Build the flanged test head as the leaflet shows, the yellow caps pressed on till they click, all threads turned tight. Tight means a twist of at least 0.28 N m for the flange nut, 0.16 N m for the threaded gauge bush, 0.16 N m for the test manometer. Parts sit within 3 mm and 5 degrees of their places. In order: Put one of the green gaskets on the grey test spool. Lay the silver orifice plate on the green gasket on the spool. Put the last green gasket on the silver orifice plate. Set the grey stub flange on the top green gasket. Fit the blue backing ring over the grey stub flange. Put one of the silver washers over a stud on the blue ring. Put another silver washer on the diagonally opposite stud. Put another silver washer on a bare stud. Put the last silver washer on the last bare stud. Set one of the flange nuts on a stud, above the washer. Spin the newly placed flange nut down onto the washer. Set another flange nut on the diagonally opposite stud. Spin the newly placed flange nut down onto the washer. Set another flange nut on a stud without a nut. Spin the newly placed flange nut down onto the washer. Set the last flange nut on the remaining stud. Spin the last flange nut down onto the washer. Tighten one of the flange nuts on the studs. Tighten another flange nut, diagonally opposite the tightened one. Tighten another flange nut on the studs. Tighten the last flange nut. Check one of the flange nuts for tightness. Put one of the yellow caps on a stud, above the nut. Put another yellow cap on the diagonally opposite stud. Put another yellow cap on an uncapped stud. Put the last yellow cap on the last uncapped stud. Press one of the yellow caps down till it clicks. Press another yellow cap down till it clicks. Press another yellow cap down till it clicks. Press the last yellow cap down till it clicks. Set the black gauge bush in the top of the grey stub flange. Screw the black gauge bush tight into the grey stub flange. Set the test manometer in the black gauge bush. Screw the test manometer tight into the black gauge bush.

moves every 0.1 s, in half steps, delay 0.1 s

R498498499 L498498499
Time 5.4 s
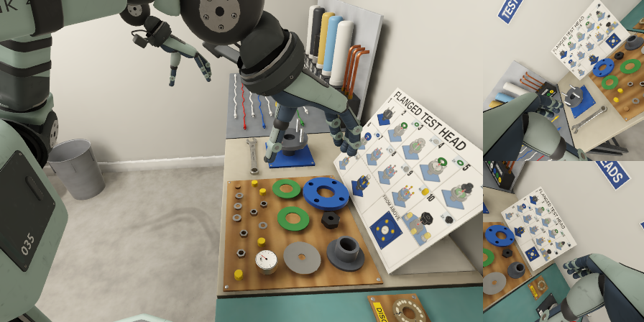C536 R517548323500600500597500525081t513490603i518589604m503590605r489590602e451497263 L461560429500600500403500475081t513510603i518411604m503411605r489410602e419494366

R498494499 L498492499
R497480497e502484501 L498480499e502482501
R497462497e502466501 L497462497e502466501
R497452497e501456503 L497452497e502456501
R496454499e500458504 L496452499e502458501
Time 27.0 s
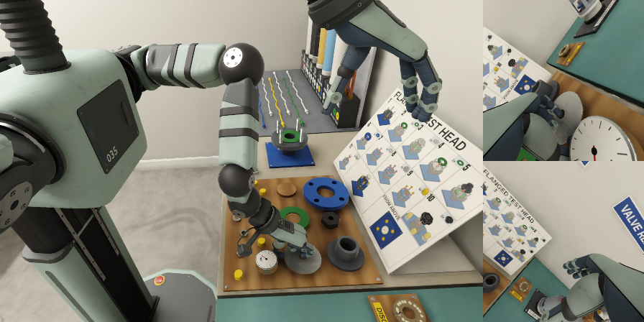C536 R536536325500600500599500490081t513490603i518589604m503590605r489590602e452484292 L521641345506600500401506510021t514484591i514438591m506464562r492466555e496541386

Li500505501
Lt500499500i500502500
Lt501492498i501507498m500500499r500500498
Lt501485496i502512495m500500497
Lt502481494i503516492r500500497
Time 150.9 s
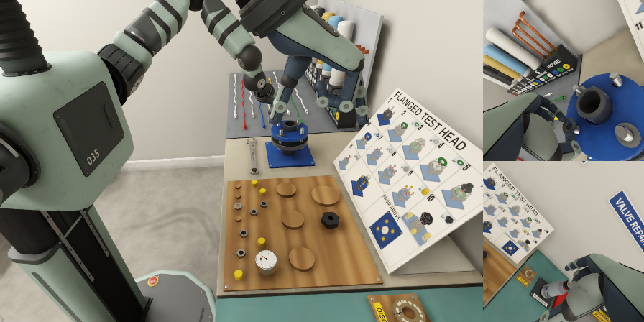C536 R519536321499600500599501488061t513489603i513589604m505537562r491534556e443487282 L525613464503600502431504428010t514477591i515447592m505462553r492464547e466511459

L497500501
L497500501
L499500502
hold
L498500499
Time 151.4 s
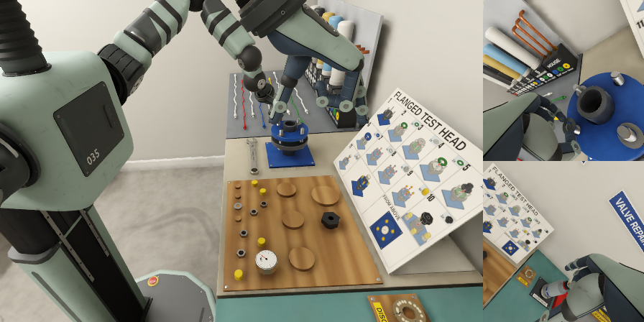C536 R519536321499600500599501488061t513489603i513589604m505537562r491534556e443487282 L525613465503600502431504428010t514477591i515447592m505462553r492464547e466512459

hold
L496500499
L496500499
L498502499
hold
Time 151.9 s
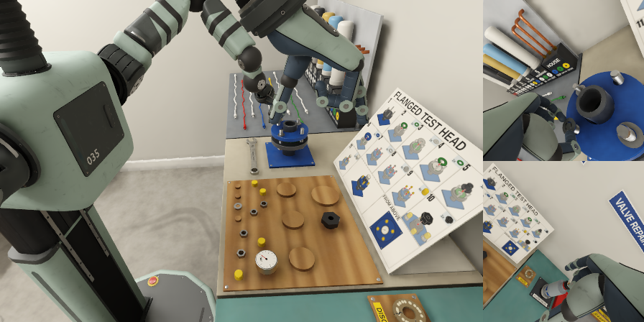C536 R519536321499600500599501488061t513489603i513589604m505537562r491534556e443487282 L525614465503600502431504428010t514477591i515447592m505462553r492464547e466512459

hold
L497498497
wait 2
L498510499
L498518499
L498518499
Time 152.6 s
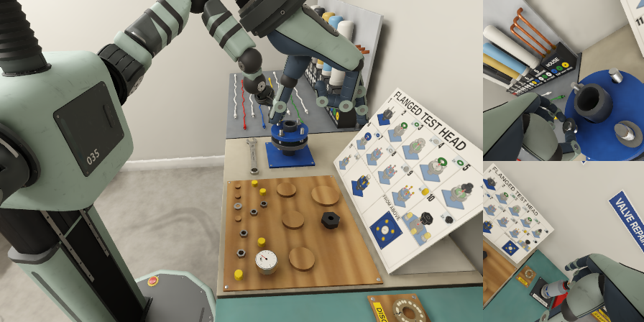C536 R519536321499600500599501488061t513489603i513589604m505537562r491534556e443487282 L525616465503600502431504428010t514477591i515447592m505462553r492464547e467514459

L499510497t500497498i501505498
Lt500499499i500502499
Lt500501500i500499500
hold
L498500499t500502500i500499500
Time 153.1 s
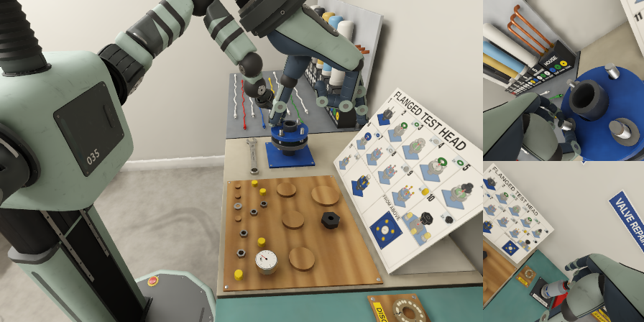C536 R519536321499600500599501488061t513489603i513589604m505537562r491534556e443487282 L525618465503600502431504428010t514478591i515447592m505462553r492464547e468515459

Lt500503500i500496500m500501503r500501502
L496498499t499506501i499493500m500501506r500502505
Lt499504500m500502506r500502506
Lt500502500m500500505r500501505
Lt500500499m500500504r500500504
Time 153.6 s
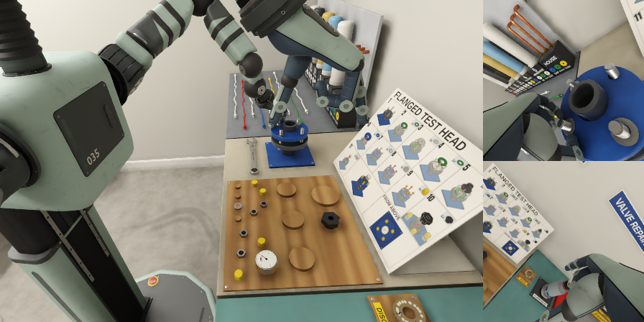C536 R519536321499600500599501488061t513489603i513589604m505537562r491534556e443487282 L525618465503600502431504428018t514483591i514440592m505464559r492466553e468515459

Lr500500503
Lm500500502
hold
hold
L498478499
L497454497
